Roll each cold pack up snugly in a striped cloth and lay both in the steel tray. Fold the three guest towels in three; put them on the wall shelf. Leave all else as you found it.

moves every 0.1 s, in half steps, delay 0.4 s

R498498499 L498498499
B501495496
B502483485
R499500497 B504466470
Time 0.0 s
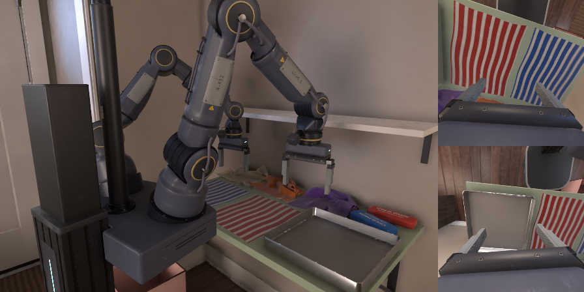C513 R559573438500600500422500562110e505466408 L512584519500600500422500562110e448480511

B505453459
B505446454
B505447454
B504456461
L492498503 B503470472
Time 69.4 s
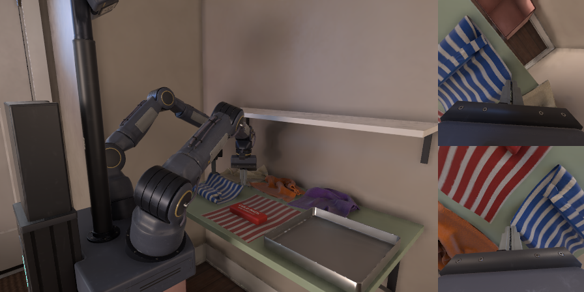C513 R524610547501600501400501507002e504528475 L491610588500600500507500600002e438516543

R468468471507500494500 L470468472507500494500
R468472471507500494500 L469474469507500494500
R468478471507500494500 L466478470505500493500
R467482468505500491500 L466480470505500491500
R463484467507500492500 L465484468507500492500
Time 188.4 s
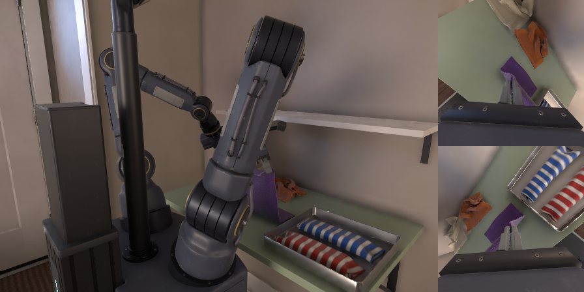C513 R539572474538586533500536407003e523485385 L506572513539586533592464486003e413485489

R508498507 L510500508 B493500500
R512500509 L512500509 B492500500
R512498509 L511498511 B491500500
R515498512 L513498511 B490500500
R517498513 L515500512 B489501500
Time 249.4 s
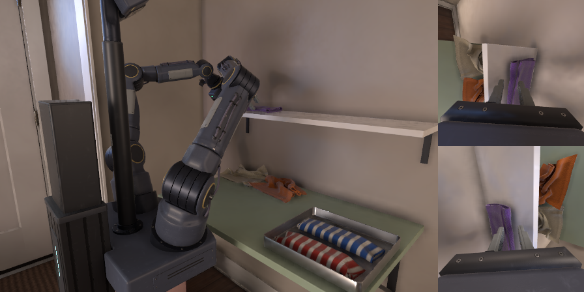C513 R539525568555569547447572455030e514501464 L514525597555569547553428545031e409494543

R490498477498498499500e509494482 L487498478501502503500
R478500455496496499500e512484464 L475500459502504505500
R470502437493494497503e510474446 L465502444504506506503
R464504425491490496500e508470433 L459506433503508508500
R470508422491490496504 L460508431503510508504
R483512432490490498500 L473514441505512510500
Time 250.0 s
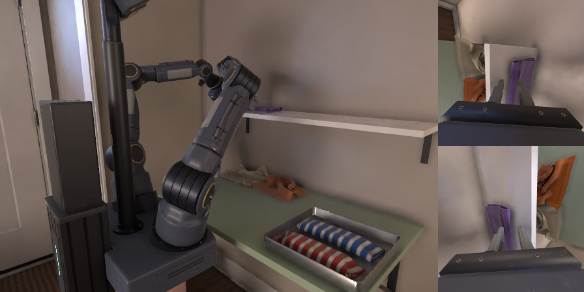C513 R538525566554570547448572454030e514501462 L513525596554570547553428545031e407493541

R497516445487490500500 L490516453504512512500
R510526457485488501500 L503526465501514515500
R516536459484486503500 L508538469500516517500
R519548460483486504503 L509550471499516519500
R520558458483486506500 L509560471499516519503
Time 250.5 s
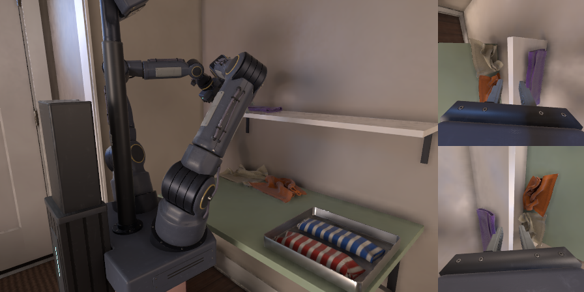C513 R531527549553571546454570445034e516494445 L504527580553571546561430538035e398488529

R521568461483484506500 L510568474497516518500
R521576461483484504500 L510578474497516518500
R521584461483486504500 L510584474498516516500e528520540
R521588461483486504500 L510586474500518517500
R520586465483486504500e529518492 L511584476500516517500
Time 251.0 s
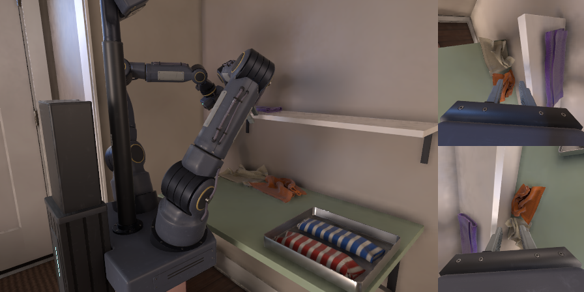C513 R535538538546579541460560430037e520493436 L505538573547579539576441528035e401489533

R520588465483486504503e531520497 L512586475499516519500
R521586467483486504500e530522501 L511586476499516519500
R521584467483486504500e529524502 L511582476498518516503
R519576473483486506500 L512574479496516516500
R520576475485486507500 L515574478496516518500
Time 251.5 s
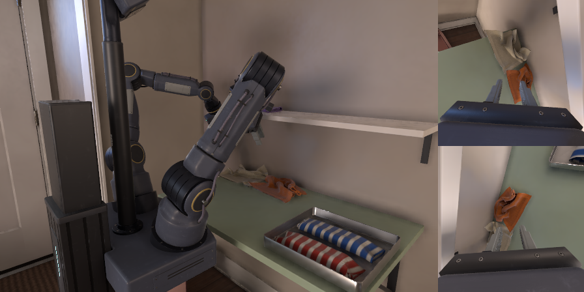C513 R541560529537586534468546417037e526496431 L508560566539586531587454516038e409493542

R527576480486486508500 L522574482494516517500
R534580485486486510500 L525578486492518516500
R537576493488486510500 L529574492492516516500
R539576498486488510500 L530574494491516518500
R542570501486488508500 L531566497492516516500
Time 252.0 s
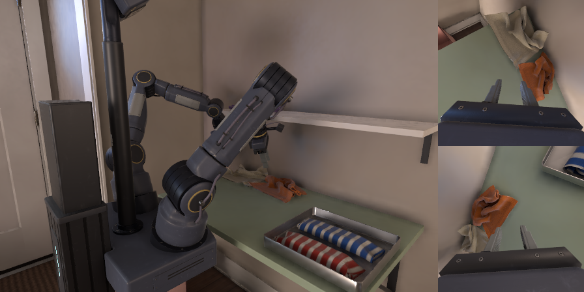C513 R547581521529592525477532408040e533502432 L512581561529593524595469504041e421501552

R538562508488488508500 L529558498492516516500
R534554511488488510500 L526548499492516516500
R531546514487490512500 L525542501491514514500
R530538518487494512500e524562539 L524534505491512512500
R529530519489496513500 L521528506492510510500
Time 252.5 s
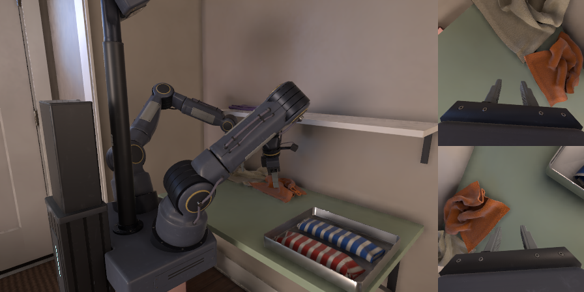C513 R557602520518597516487518403040e543514438 L520601559517598513598484491041e438514560

R529526519489498511500 L519520507492508510500
R525518520492498510500 L516514508495506509500
R516510515493498506500 L511508504495504507500
R510504508496498505500 L506504502497504503500
L502500501
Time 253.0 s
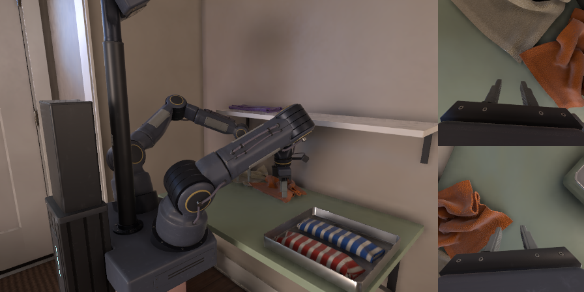C513 R565614524506600505493506400040e550530447 L527612560505600504598496479041e450527563

L500498500500500500500
L498498499
hold
R500500500
hold
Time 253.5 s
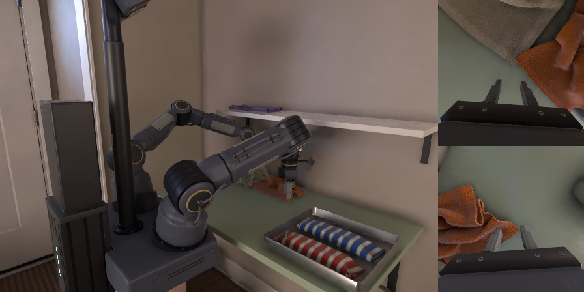C513 R570617527500600500494500400040e550537454 L530615561500600500597500475041e454532563

hold
L497498501
Le500510504
hold
hold
hold
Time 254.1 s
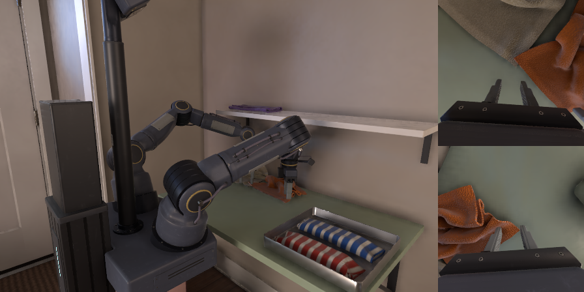C513 R570617527500600500494500400040e550537454 L530614561500600500597500476041e455532563

R497498497
R493500495503500499500
R492504493504500500500
R490506492506500500500
R492508493506500500500
R493510495504500500500
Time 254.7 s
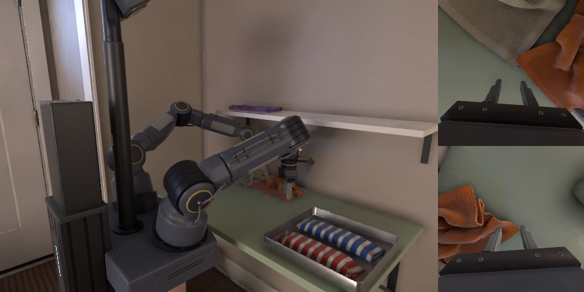C513 R570617527500600500494500400040e550537454 L530614561500600500597500476041e454533563

R497510497
R496510499
R498508499
hold
hold
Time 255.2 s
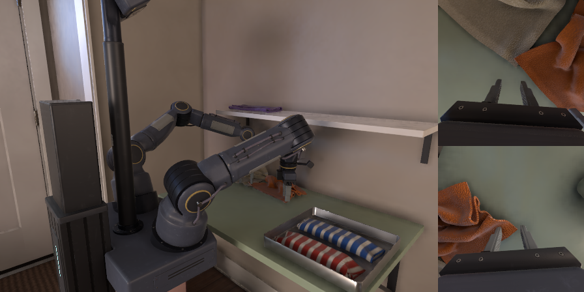C513 R568619526500600505494505400040e552536450 L530614561500600500597500476041e454533563

hold
hold
hold
R497498501
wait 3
R498500499
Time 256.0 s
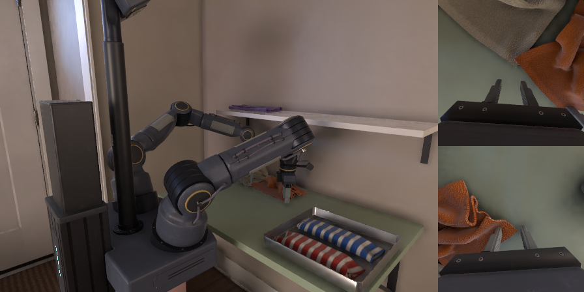C513 R568621526500600505494505400040e552537451 L530614561500600500597500476041e454533563

R498502499
R498504499
R498504499
R498504499
R498504499
R498504499500500500494
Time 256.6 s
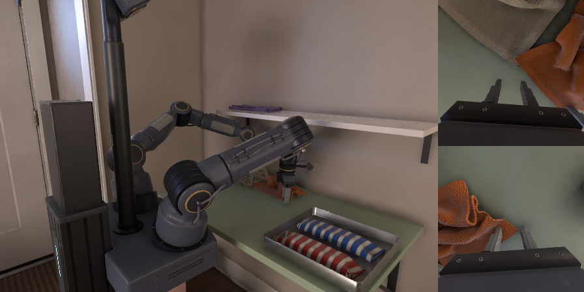C513 R568622526500600505494505400040e552537451 L530614561500600500597500476041e454533563

hold
hold
hold
R499504497
hold
R499504497500500500493
